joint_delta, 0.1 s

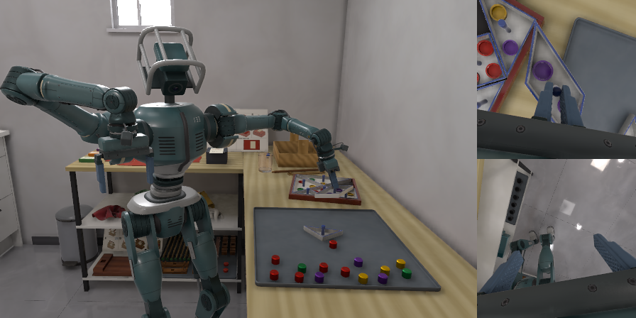R joints -21 128 34 112 -54 83 -141, 383 -291 291, 0 0 -100, 0 -100 0, 110. L joints 99 95 -104 107 -111 78 71, 379 556 116, 19 28 -94, 83 -55 1, 13. Torso joints 440. Base. Camera 1216 -552 583, -78 57 -26, 59 81 1

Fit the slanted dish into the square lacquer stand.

R500501500499500501500500 L542543472453492503465487 B500500500
